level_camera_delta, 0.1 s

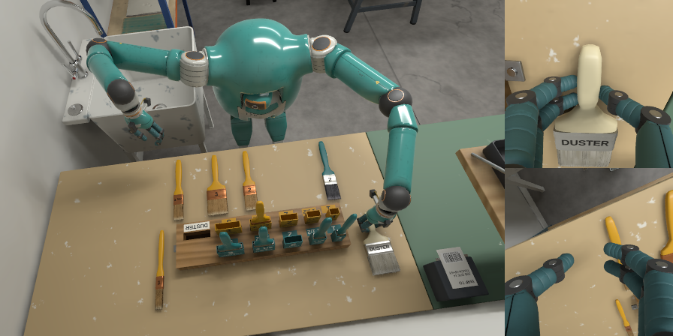R -404 830 575, 0 100 -1, 98 0 -22, 34, tips 0 -26 145, 12 25 146, -12 25 146. L 370 993 294, 2 100 -4, 99 -1 14, 20, tips 0 18 144, 12 -19 146, -12 -18 145. Base. Camera 1010, -4 88 47, 100 5 0

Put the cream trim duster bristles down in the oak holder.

R500500500t500501500i500500500m500499500 L500488501500500500485t500481491i500517494m500515494 B500500500
